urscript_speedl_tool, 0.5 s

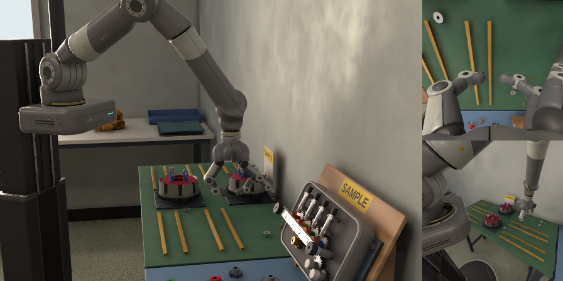R 58 503 1480, 0 100 0, 99 0 11, 27, tips 0 -26 158, 30 122 159, 0 24 160, -30 124 157. Base. Camera 594, 0 22 98, 100 1 0

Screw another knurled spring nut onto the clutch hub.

speedl(in_tool([-0.171, 0.114, 0.043, -0.01, 0.00, -1.30]), a=5)
rq_move(210)
set_thumb([0.000, 0.000, 0.000])
set_index([0.000, 0.000, 0.000])
set_middle([0.000, 0.000, 0.000])
set_ring([0.000, 0.000, 0.000])
set_base([0.000, 0.000, 0.000])
